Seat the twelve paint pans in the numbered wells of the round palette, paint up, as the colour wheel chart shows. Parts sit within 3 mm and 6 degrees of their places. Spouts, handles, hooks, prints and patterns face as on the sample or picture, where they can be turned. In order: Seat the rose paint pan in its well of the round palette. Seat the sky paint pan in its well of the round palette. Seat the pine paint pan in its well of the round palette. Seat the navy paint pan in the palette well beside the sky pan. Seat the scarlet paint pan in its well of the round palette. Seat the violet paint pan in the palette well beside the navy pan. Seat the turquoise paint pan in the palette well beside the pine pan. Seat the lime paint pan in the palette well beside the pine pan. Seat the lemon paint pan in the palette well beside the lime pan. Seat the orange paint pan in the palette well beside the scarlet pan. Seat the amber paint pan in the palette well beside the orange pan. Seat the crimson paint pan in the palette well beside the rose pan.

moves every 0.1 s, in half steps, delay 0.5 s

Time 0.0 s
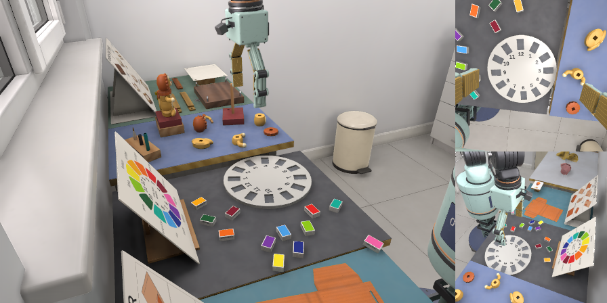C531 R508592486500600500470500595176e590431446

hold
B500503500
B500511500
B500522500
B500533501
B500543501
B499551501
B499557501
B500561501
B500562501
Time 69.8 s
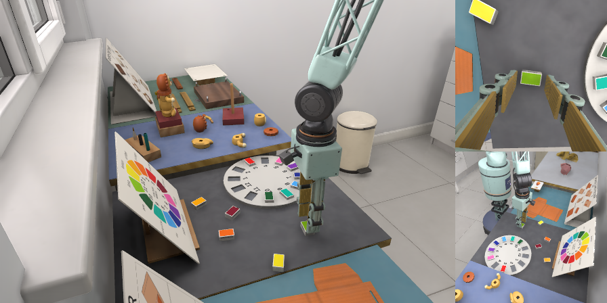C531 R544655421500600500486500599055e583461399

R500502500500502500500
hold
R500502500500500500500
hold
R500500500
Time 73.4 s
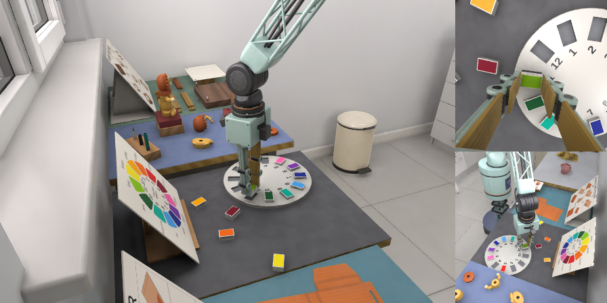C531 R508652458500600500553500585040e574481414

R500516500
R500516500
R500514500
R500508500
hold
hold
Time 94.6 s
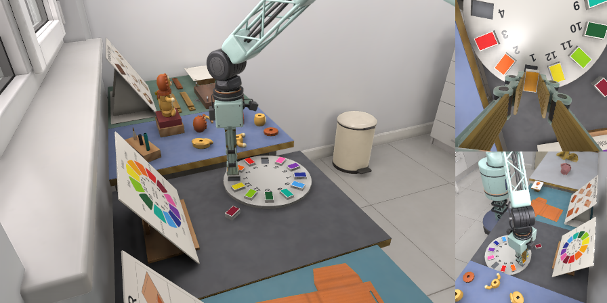C531 R494650483500600499498499400025e571496426

R500508500
R500518500500502500500
R500522500
R500516500
R500512500
R500512500
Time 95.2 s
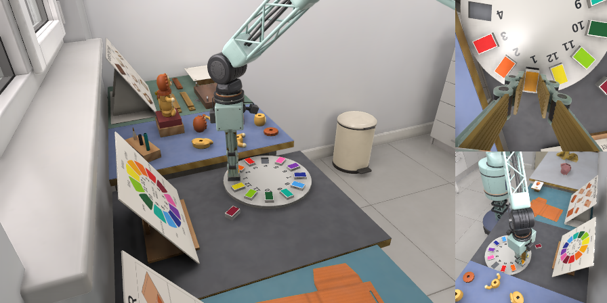C531 R495652483500600500496500400025e570497426

R500508500
hold
hold
R499502498500500500518
hold
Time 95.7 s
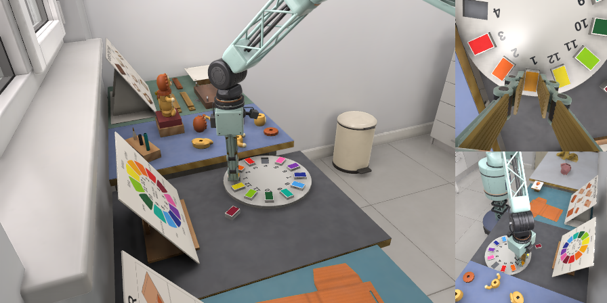C531 R495657483500600500496500400025e569500427

hold
R500500500
hold
hold
hold
hold
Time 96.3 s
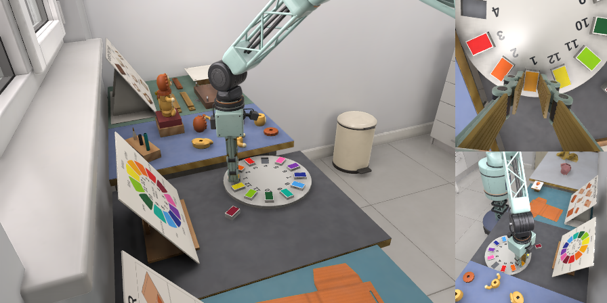C531 R494658483500600500496500400041e569500427

R500488500
R500472500
R500462492500492500500
R500466479500482500500
R499476463500474500500
R498486451500468500500
R496492443499466498500
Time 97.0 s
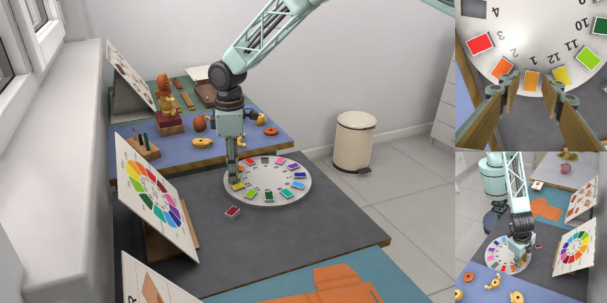C531 R494656483500600500496500400044e570499427

R497498440499466498500
R496500438499466498500
R496500438498464499500
R497500440498464499500
R497500440498466499500
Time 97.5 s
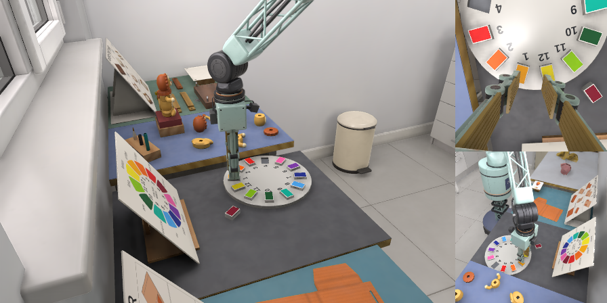C531 R494649474499600500517501401044e570490420

R497498440498466501500
R497500440498466501500
R498504444498466499500
R498510451499466498500
R497516461498470499500
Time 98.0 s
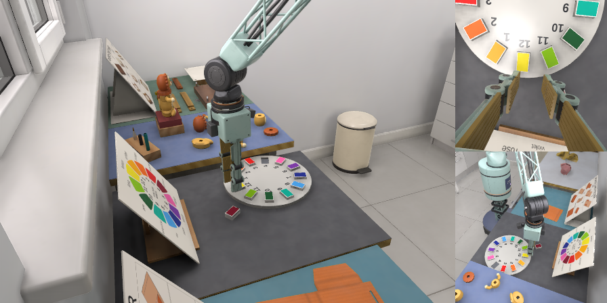C531 R494649459500600501545501411044e569486412

R499518475498476501500
R500520487498486501500
R500518494498494501500
R499512498
hold
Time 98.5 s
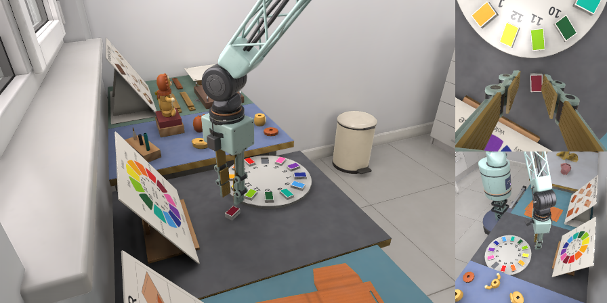C531 R493650444500600501571501430044e567482404

R500500500500500500500
hold
hold
R500512500
R500522500
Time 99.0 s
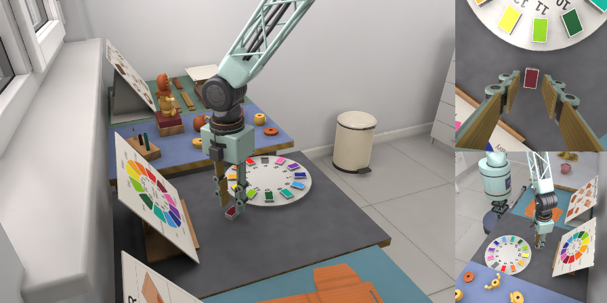C531 R493654440500600500580500439044e565484403

R500524500
R500514500
R500506500
R500504500
hold
hold
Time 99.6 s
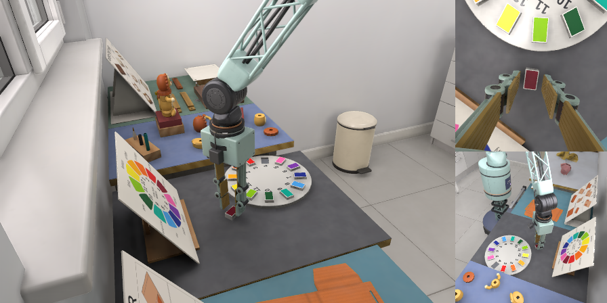C531 R493658440500600500580500440044e563486404

R500500500500500500473
hold
hold
hold
hold
hold
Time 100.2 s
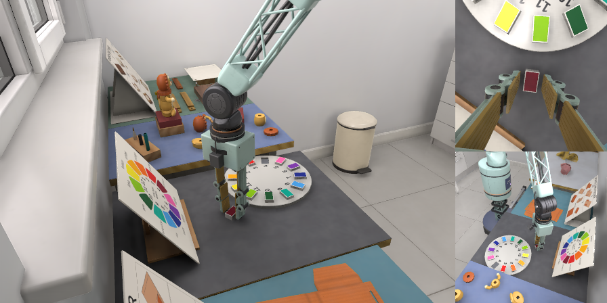C531 R493659440500600500580500439044e563487404

R501486502500498500500
R502462506500496500500
R510446520500492500500
R521450544500484500500
R531468568499480498500
R538480587498480499500
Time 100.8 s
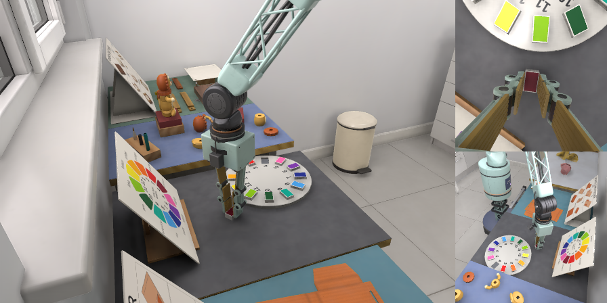C531 R493659440500600500580500439025e563487404

R542490594499480498500
R543498596500480500500
R542500594502480499500
R543502596504480499500
R542500594504480499500
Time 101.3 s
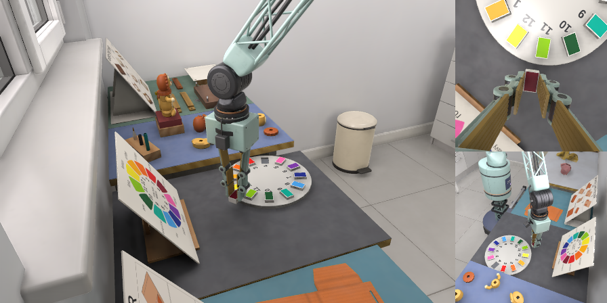C531 R497648449500600500586501449025e570481407

R544502593502480499500
R542500594502480501500
R542500594502480501500
R541502588502480499500
R535510577502480499500
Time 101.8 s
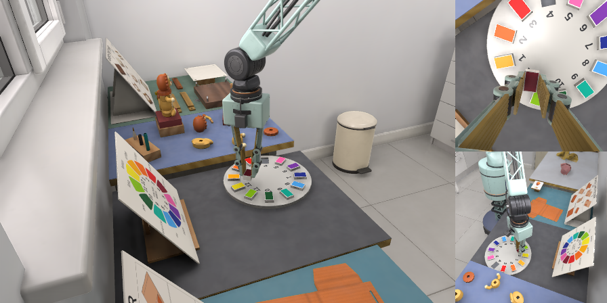C531 R508647475500600499594500466025e578483422

R525516557504482499500
R518518539504486501500
R508518521504492501500
R503516510502496499500
R501510502
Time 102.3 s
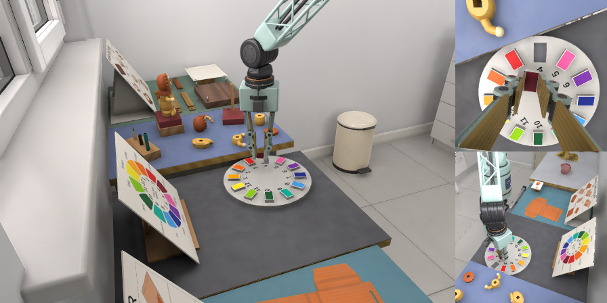C531 R519647500500600498599500485025e586489437

R500504500502500499500
hold
R500498500
hold
R500506500
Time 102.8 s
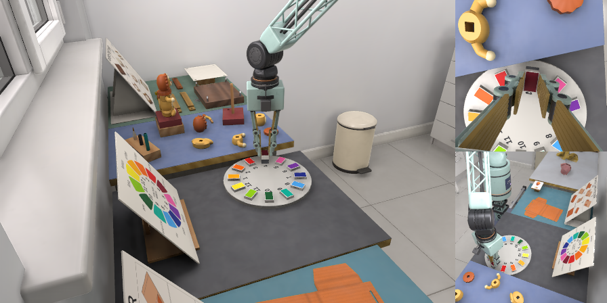C531 R523652509500600499600500496025e587494443

R500514500
R500520500
R500518500
R500514500
R500514500
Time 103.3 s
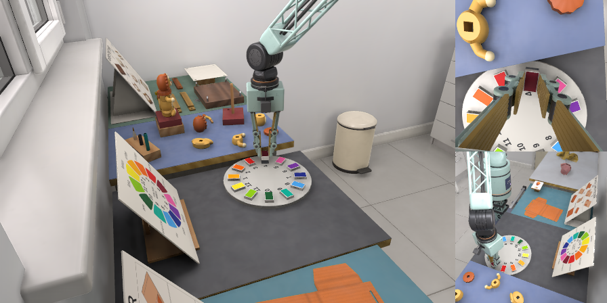C531 R523652509500600500600500496025e587494443

R500512500
hold
hold
R500502500500498500515
hold
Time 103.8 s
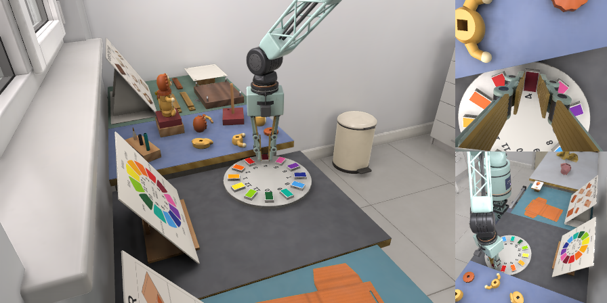C531 R523656509500600500600500496025e586496444

R500500500500500500500
R500492500
R500458500
R500432500
R500444500
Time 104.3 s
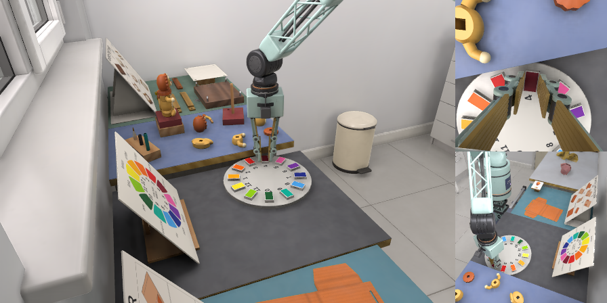C531 R523657509500600500600500497035e586497444

R500482500
R500504500
hold
hold
hold
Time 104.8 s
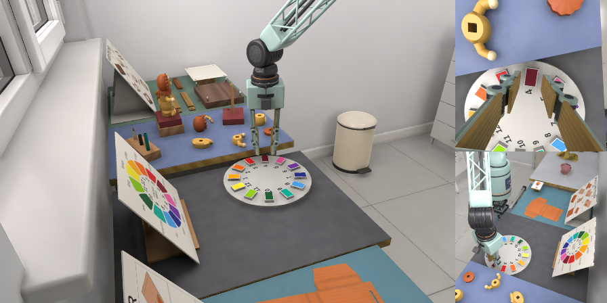C531 R523647509500600501600500496041e588491441

hold
R500502500
hold
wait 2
R499486490500500500540
R498468480500500500540
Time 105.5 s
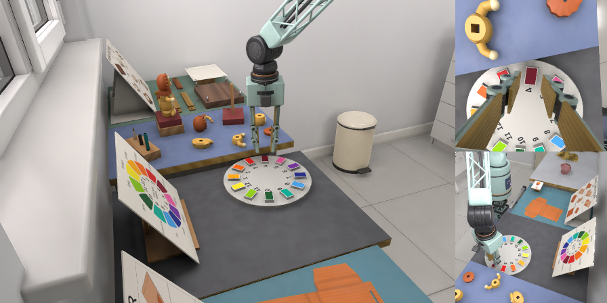C531 R523647509500600500600500496041e588491442

R498444465500500500540
R498434457500500500540
R498428451500500500540
R498430451498500499540
R498440459497500497540
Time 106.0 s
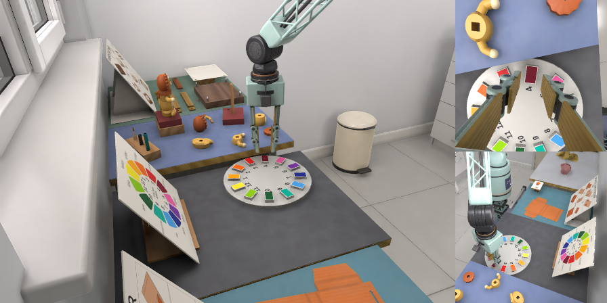C531 R523646508500600500600500496041e588490441

R497452468498500499540
R500466477498500499540
R502478485498500499540
R500490494498500499533
hold
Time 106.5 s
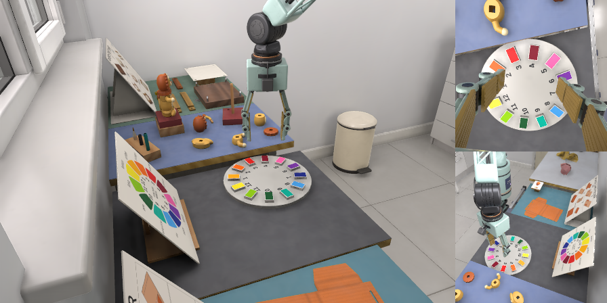C531 R523628496499600501600501496107e592475430

hold
hold
hold
hold
hold
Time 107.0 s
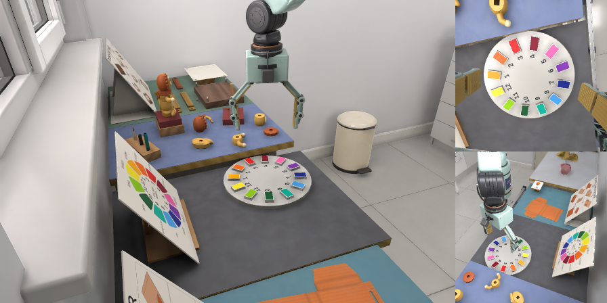C531 R523621492500600501600500496175e594469425

hold
hold
hold
hold
hold
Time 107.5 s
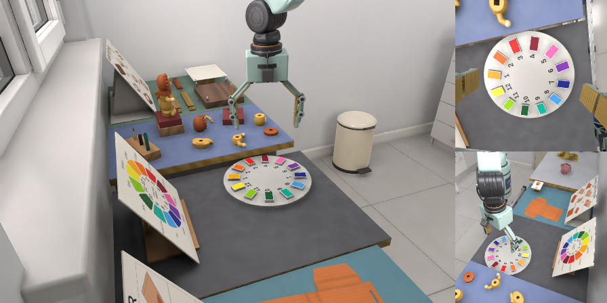C531 R523621492500600500600500496175e594469426

hold
hold
hold
hold
hold
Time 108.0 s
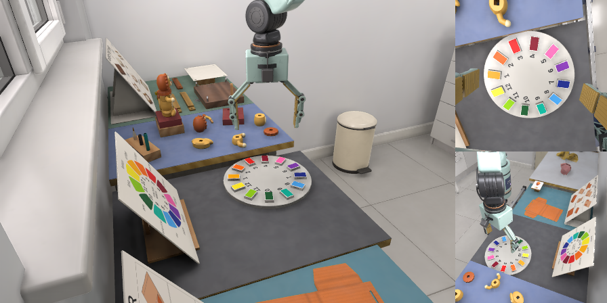C531 R523621492500600500600500496175e594469426

done
